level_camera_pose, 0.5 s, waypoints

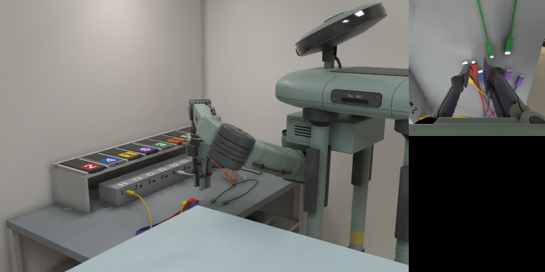R -20 501 1417, -1 100 0, 73 0 -69, 25. Base. Camera 570, 0 23 97, 100 2 0
R495625604499600500573500431025 B500500500

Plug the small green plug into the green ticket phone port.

R506630606500600500589500455025
